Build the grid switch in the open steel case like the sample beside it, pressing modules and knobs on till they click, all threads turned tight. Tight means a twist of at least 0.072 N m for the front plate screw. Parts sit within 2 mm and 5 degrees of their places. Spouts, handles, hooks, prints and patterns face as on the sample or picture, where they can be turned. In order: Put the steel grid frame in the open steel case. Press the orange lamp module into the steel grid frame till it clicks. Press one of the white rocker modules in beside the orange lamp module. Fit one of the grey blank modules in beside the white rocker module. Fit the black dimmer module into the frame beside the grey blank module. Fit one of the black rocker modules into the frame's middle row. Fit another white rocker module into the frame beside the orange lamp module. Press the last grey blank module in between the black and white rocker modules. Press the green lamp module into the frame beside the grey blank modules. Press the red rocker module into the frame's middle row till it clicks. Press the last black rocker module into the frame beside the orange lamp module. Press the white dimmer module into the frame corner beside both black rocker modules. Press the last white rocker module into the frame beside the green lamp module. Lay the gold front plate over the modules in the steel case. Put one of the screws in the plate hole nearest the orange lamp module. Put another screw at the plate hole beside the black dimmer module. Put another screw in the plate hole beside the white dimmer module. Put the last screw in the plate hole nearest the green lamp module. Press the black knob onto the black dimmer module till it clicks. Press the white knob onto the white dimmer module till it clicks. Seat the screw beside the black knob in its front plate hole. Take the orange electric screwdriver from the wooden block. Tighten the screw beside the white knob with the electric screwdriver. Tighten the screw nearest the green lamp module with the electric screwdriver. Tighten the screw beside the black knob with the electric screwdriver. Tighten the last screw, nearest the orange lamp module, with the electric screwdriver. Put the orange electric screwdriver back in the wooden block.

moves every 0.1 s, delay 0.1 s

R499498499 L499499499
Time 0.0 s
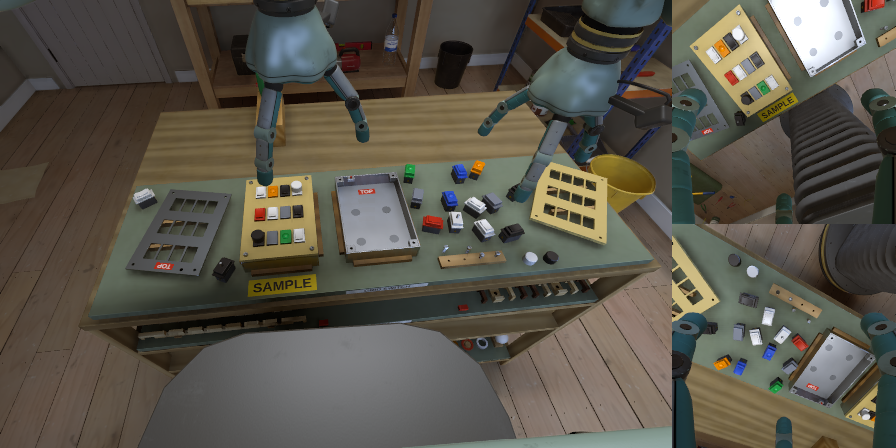C552 R570579340500600500400500493142t500418647i571541647m429541647e621538296 L486566334499600500600501508142t500582647i571459647m429459647e421517310 E496552

B502496501
B507485503
L500499499 B514470506
B521456508
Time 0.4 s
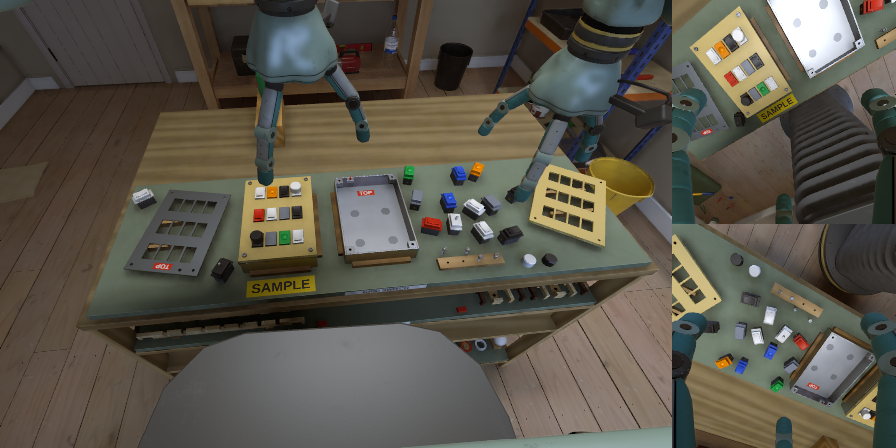C552 R570578341501600500400501493142t500418647i571541647m429541647e624538297 L487566335500600500600500508142t500582647i571459647m429459647e424517311 E496552

B525448509
R506502501 B526445509
B524449509
B520458508
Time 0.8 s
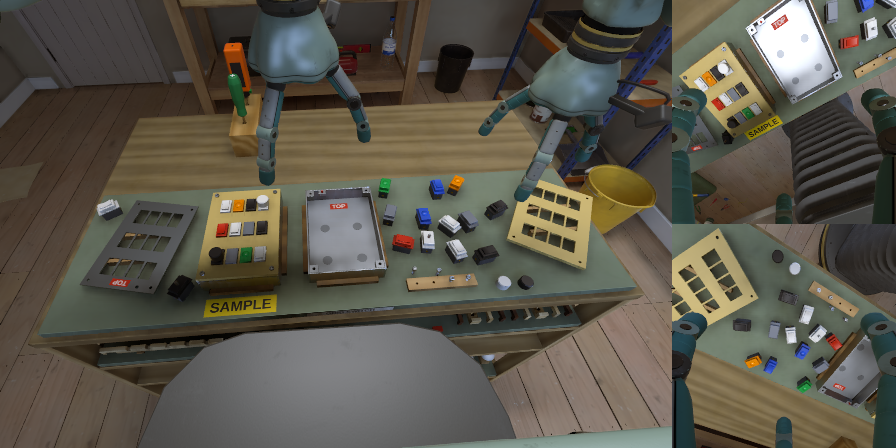C552 R570580340500600499400499493142t500418647i571541647m429541647e617538293 L486566335499600499600501508142t500582647i571459647m429459647e418517308 E496552

B514472506
B506487503
hold
hold
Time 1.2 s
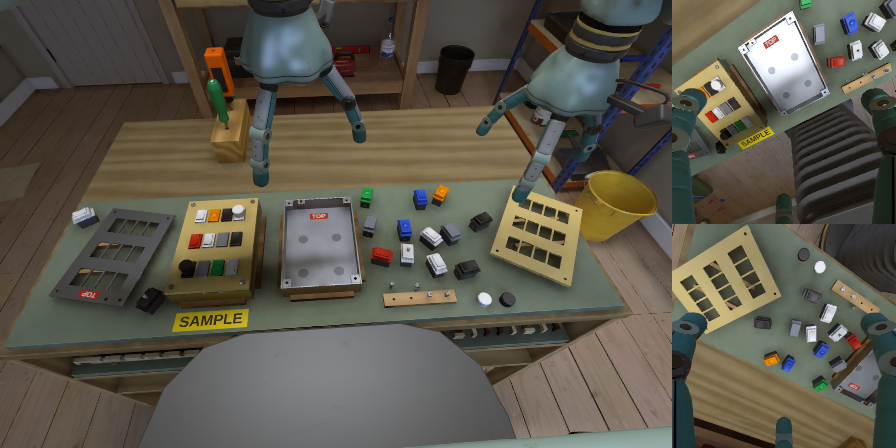C552 R568579339500600500400500493142t500418647i571541647m429541647e619538295 L485566334499600500600501508142t500582647i571459647m429459647e419516308 E496552

hold
hold
hold
hold
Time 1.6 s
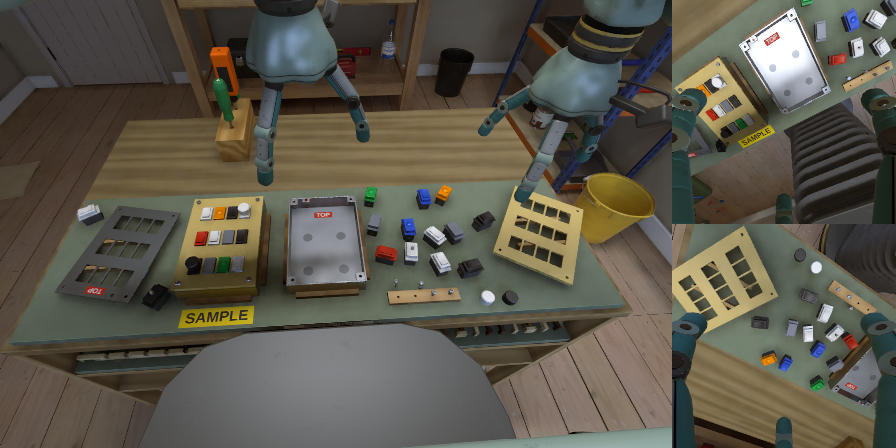C552 R570579340500600500400500493142t500418647i571541647m429541647e621538296 L486566335499600500600501508142t500582647i571459647m429459647e422517310 E496552

hold
hold
hold
hold
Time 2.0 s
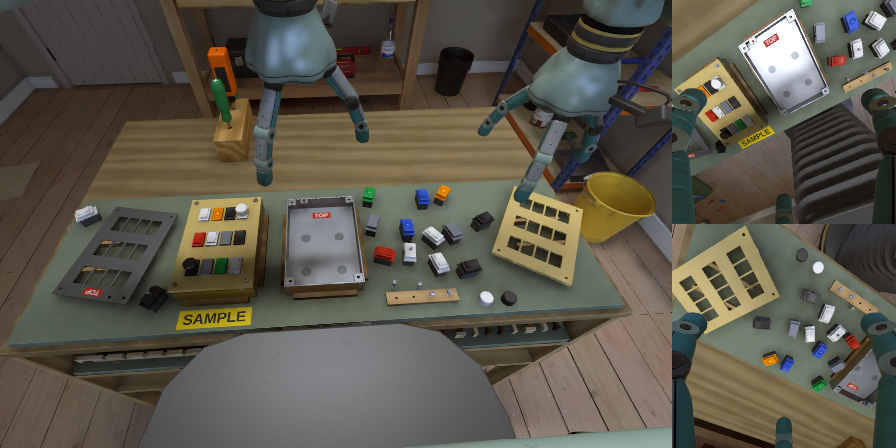C552 R570579340500600500400500493142t500418647i571541647m429541647e621538296 L486566334499600500600501508142t500582647i571459647m429459647e421517310 E496552

hold
hold
R497506504500496500500t500508500i493496500m507496500 L488505499500501500500t500492500i493504500m507504500
R495512510500491500500t500512500i490494500m510494500 L475511499t500488500i489506500m511506500
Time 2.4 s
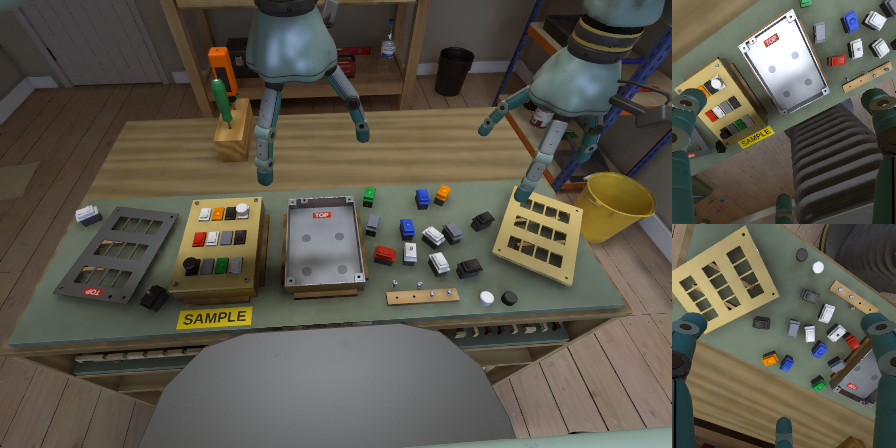C552 R570579340500600500400500492142t500420647i569540647m431540647e621538296 L486566334499600500600501508142t500580647i569460647m431460647e421517310 E496552

R493519516500487500500t500511500i490495500m509495500 L457520499500503500500t500489500i490506500m510506500
R492523519500484500500t500508499i491495499m509495499 L444527499500503500500t500492500i492505500m508505500
R492526521501483500500t500506500i491495500m509495500 L436532500500504500500t500494500i496502500m504502500
R492527522501482500500t500505500i491494500m509495500 L432534499500504500500t500498501i495503501m505503501
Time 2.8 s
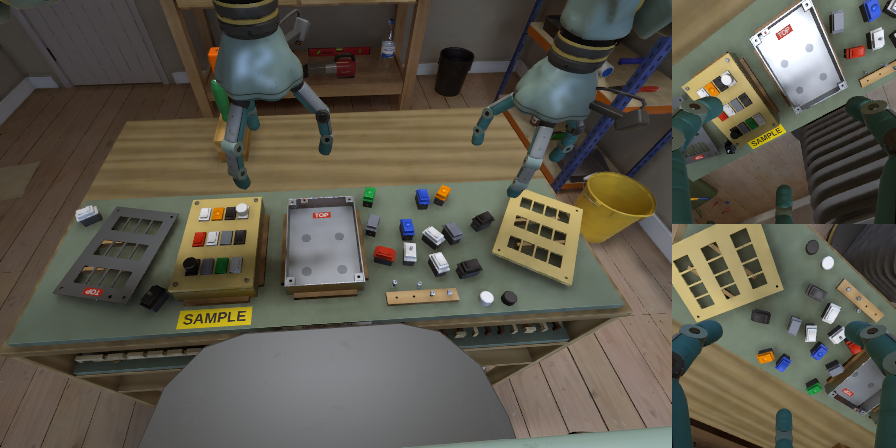C552 R568586346500600499403500477114t500434647i555532647m444532647e618541299 L472573335499600500600501505117t500566647i557467647m443467647e408521307 E496552

R493528523501482500500t500506500i490494500m510494500 L431535499500505500500t500483502i471517499m529516499
R492528523500481500500t500507500i490494500m510494500 L430535499500505500500t500500499i500500499m500500499
R492529523500481500500t500508500i490494500m510494500 L430536499500505500500t500487499i485508499m515509499
R492529523500481500500t500508500i490494500m510494500 L429536499500504500500t500508498i514492499m486492499
